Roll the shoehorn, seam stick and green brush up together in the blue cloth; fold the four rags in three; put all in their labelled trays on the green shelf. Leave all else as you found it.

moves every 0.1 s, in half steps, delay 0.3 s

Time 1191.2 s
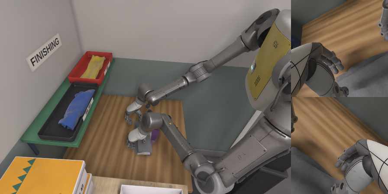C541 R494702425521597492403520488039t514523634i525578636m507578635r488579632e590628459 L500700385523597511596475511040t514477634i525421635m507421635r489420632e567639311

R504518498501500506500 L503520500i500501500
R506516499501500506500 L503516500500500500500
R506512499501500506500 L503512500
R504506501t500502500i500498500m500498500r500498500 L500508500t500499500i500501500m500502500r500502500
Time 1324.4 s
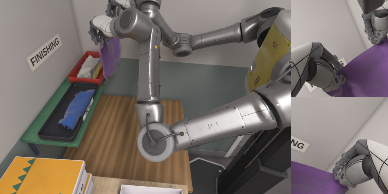C541 R464557454458586529427449545000t519550632i525559635m506557635r489554631e556589464 L460563414467583545575552458000t518452633i525439635m506442634r489446631e517596319

R442490541t500510496 L440490534503496500500t501488495
R443492539499496502500t500510496e485468493 L441490533501494498500t501488495
R447494538t500510496 L446492533t501488495
R452496538499496502500t500510496 L448494533500496503500t501488495
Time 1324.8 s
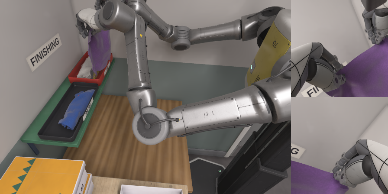C541 R451555461458587528425450544000t519550632i525559635m506557635r489554631e553580465 L446561421467584544576551459000t518452633i525439635m506442635r489446631e513589327

R456498539500494503500t500510496 L453496534499492502500t501488495
R457500542499490502500t500510496 L456498537497488500500t501488495
R458502546498490503500t500510496 L456500539497488500500t501488495
R457502548496490505500t500510496 L457500542496488502500t501488495
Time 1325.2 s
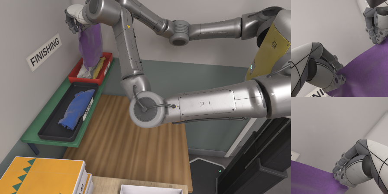C541 R439554469458587525424451543000t519550632i525559635m506557635r489554631e551573464 L435560429467584542577550460000t518452633i525439635m506442635r489446631e511582335

R460504545498490503500t500510496 L457500542496488502500t501488495
R464504543498490503500t500510496 L461500540496488502500t501488495
R469504536498490503500t500510496 L468502534496488502500t501488495
R475504531498490503500t500510496 L475502529496488502500t501488495
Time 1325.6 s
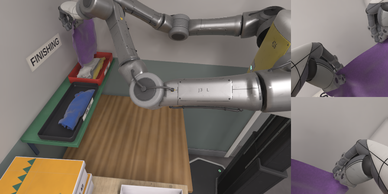C541 R430554476456587521422451539000t519550632i525559635m506557635r489554631e549566465 L426560436465586538580548464000t518452633i525440635m506442635r489446631e510575347

R484500523496490505500t500510496 L482500519497488500500t501488495
R492500517498490503500t500510496 L489498511497488500500t501488495
R499500507499494502500t500510496 L496498505t501488495
R504500501499498502500t500510496 Lt501488495
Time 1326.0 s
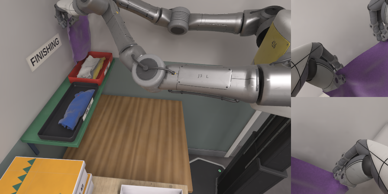C541 R422555484454587516419452534000t519551632i525559635m506557635r489554631e548558464 L418560444463587532583547470000t518452633i525440635m506442635r489446631e512566359

Rt500510496 L504500495499500502500t501488495
R505500497t500510496 Lt501488495
R507504498500500497500t500510496 L504502495500500497500t501488495
R507510498t500510496 L504508495t501488495
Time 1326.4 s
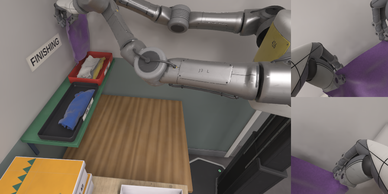C541 R420555486452587512419451532000t519551632i525559635m506557635r489554631e547556464 L417560446461588529584546473000t518452633i525440635m506442635r489446631e513563363

R507514498501500496500t500510496 L505514497501500496500t501488495
R507520498501500496500t500510496 L507520498499500494500t501488495
R508522499499500494500t500510496 L507522498t501488495
R510524497499500494500t500510496 L508522496499500494500t501488495
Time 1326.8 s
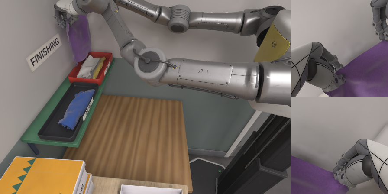C541 R420556486454588512418452532000t519551632i525559635m506557635r489554631e547556464 L417561446462588529585545472000t518452633i525440635m506442635r489446631e513563363

R512520497499500492500t500510496 L511522496499500492500t501488495
R515518497499500489500t500510496 L515520497499500489500t501488495
R518516496500500487500t500510496 L518518496500500487500t501488495
R522520495500500487500t500510496 L521518496500500487500t501488495
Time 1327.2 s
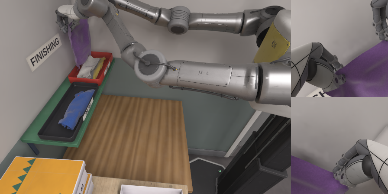C541 R421561486457589512416456532000t519551632i525559635m506557635r489554631e547557464 L417566446466590528586542472000t518452633i525440635m506442635r489446631e513565363

R527520495498500486500t500510496 L524520496498500486500t501488495e499492502
R528520497498500486500t500510496 L525520494498500486500t501488495e498494503
R527520495498500486500t500510496 L525518494498500486500t501488495
R527522495500500487500t500510496 L524520496498500486500t501488495
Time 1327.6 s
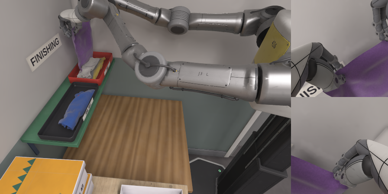C541 R424566486465593511413463532000t519551632i525559635m506557635r489554631e547558463 L420571445474592528590534472000t518452633i525440635m506442635r489446631e514566363

R524520496500500487500t500510496 L524520496499500489500t501488495
R522520497499500489500t500510496 L524520496500502490500t501488495
R524518496500502490500t500510496 L522520495500502490500t501488495
R524520496500502490500t500510496 L522520495500502490500t501488495
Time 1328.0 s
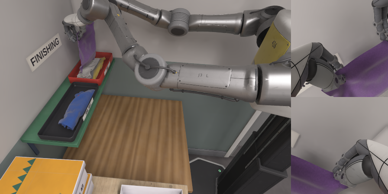C541 R428571485474596511410472533000t519551632i525559635m506557635r489554631e548560465 L425576445483595527593525472000t518452633i525440635m506442635r489446631e514568363

R524520496500502490500t500510496 L524520496500502490500t501489495
R524520496500500490500t500510496 L524518496500502490500t501489495
R524520496500500490500t500510496 L524520496499502489500t501488495
R522516497500502490500t500510496 L521518496499502492500t501488495
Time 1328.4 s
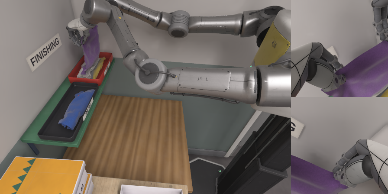C541 R433576485482598511408479533000t519551632i525559635m506557635r489554631e549563465 L430581444491596527594517471000t518452633i525440635m506442635r489446631e514571361

R515510497t500510496 L514510496499500494500t501488495
R508502496500500497500t500510496 Lt501488495
R504498498t500510496 Lt501488495
Rt500510496 Lt501488495
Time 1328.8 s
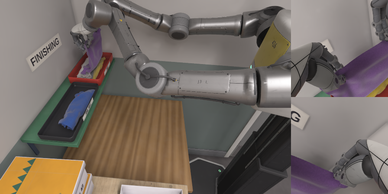C541 R437580484488599511407485534000t519551632i525559635m506557635r489554631e549565466 L434585444497596527595512470000t518452632i525440635m506443635r489446631e515574361

Rt500510496 Lt501488495
Rt500510496 Lt501488495
Rt500510496 Lt501488495
Rt500510496 Lt501488495
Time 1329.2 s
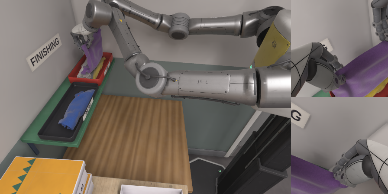C541 R437580484489599511407486534000t519551632i525559635m506557635r489554631e549565466 L434586444498596527595511470000t518452632i525440635m506443635r489446631e515574361

Rt500510496 Lt501488495
Rt500510496 L504498498t501488495
Rt500510496 Lt501488495
Rt500510496 Lt501488495
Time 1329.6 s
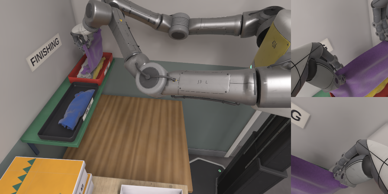C541 R437580484489599511407486534000t519551632i525559635m506557635r489554631e549565466 L434586444498596527595511470000t518452632i525440635m506443635r489446631e515574361

Rt500510496 Lt501488495
Rt500510496 Lt501488495
R501500498t500510496 L500500497t501488495
R496506499500500503500t500510496 L494504498499500504500t501488495
R488510499501498506500t500510496 L488510499499500507500t501488495
R486514499501498508500t500510496 L486514499501500508500t501488495
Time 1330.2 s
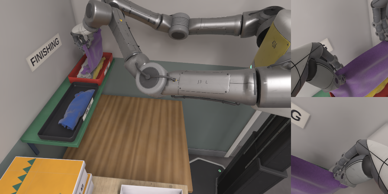C541 R437580484489599511407486534000t519551632i525559635m506557635r489554631e549565466 L434586444498596527595511470000t518452632i525440635m506443635r489446631e515574361

R484512500501500508500t500510496 L486514499501498508500t501488495
R487514500499500507500t500510496 L487514497499498507500t501488495
R487512500499498507500t500510496 L488514499499498507500t501488495
R487514500501498508500t500510496 L488512499501500508500t501488495
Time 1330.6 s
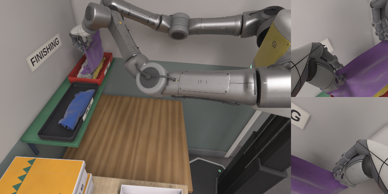C541 R434583485486598511407483533000t519551632i525559635m506557635r489554631e549565465 L431588444494596527594514470000t518452632i525440635m506443635r489446631e515575361

R490512500501498508500t500510496 L488514499501500508500t501488495
R490514500501500508500t500510496 L488516499499498507500t501488495
R490516500500500510500t500510496 L488518499499498507500t501488495
R490518500500498510500t500510496 L488518499501498508500t501488495
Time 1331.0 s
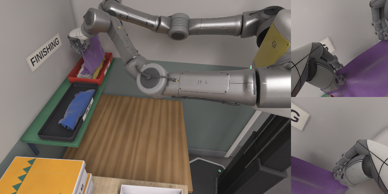C541 R430586485481598510408479533000t519551632i525559635m506557635r489554631e548565463 L428591445489596527594519471000t518452632i525440635m506443635r489446631e515576362

R490522500501498511500t500510496 L488522499501498511500t501488495
R488524499502498514500t500510496 L487524500500500513500t501488495
R488526499500500513500t500510496 L486526499500500513500t501488495
R490526500500500513500t500510496 L486526499502498514500t501488495
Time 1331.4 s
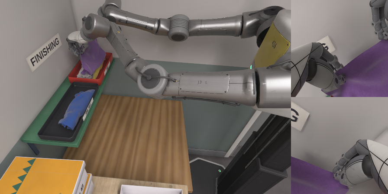C541 R426589485476596510409474532000t519551632i525559635m506557635r489554631e548566462 L425594445485595526593523472000t518452632i525440635m506443635r489446631e516577362

R490522500503498512500t500510496 L488524499502498514500t501488496
R496522499501498511500t500510496 L491522498501498511500t501488496
R497514498500498513500t500510496 L494518498501498511500t501488495
R504512498500500513500t500510496 L498512496500498513500t501488495
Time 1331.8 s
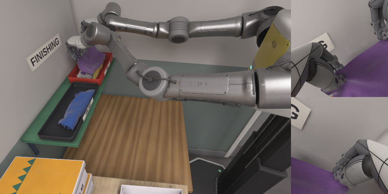C541 R421595486467594510412465532000t519551632i525559635m506557635r489554631e548568460 L420600445475593527591532473000t518452632i525440635m506443635r489446631e518580363

R507506498501500511500t500510496 L502506497501500511500t501489495
Rt500510496 Lt501488495
Rt500510496 Lt501488495
Rt500510496 Lt501488495
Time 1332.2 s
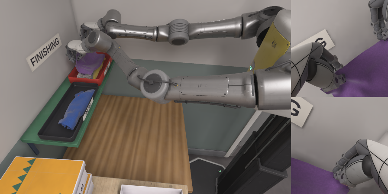C541 R418599486459591510415458530000t519550632i525559635m506557635r489554631e549571459 L417604445467591526588540474000t518452633i525440635m506442635r489446631e519583363

Rt500510496 L502498497t501488495
Rt500510496 Lt501488495
Rt500510496 Lt501488495
Rt500510496 Lt501488495
Rt500510496 Lt501488495
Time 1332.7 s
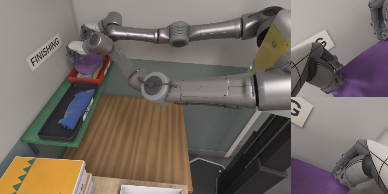C541 R418599486456589511416455530000t519550632i525559635m506557635r489554631e549573460 L417605446465590527587542474000t518452633i525440635m506443635r489446631e519584363

R512500497t500510496 L508500496498500499500t501488495
R522508497501500496500t500510496 L514508496499500494500t501488495
R529516495499500492500t500510496 L518516496501500493500t501488495
R529518495499500492500t500510496 L518516496499502492500t501488495
R527516495500502490500t500510496 L518514496499502492500t501488495
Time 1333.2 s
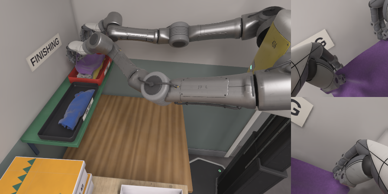C541 R419600486457589511416455530000t519550632i525559635m506557635r489554631e550574460 L417605446465590527587542474000t518452633i525440635m506443635r489446631e519584363

R524512496500502490500t500510496 L517512495500502490500t501488495
R521512496500500490500t500510496 L514512496500500490500t501488495
R518510496499500492500t500510496 L512508494499500492500t501488495
R515506497499500492500t500510496 L512508497499502492500t501488495
